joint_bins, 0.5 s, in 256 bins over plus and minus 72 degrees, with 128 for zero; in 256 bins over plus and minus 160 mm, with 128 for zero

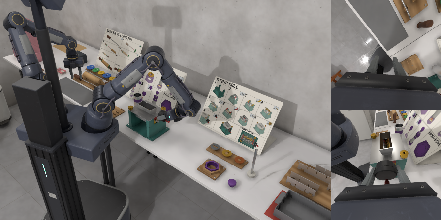R joints 58 30 -19 96 30 87 -157, 245 -446 154, 24 78 -58, 93 -35 -8, 57. L joints 27 22 40 117 -40 57 -115, 382 198 197, 0 -1 -100, 47 -88 1, 40. Torso joints 561. Base. Camera -1034 -967 1148, 76 31 -57, 37 -93 0

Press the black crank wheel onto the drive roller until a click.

137 145 131 121 132 131 119 110 128 128 128 128 128 128 128 94 128 128 128 128
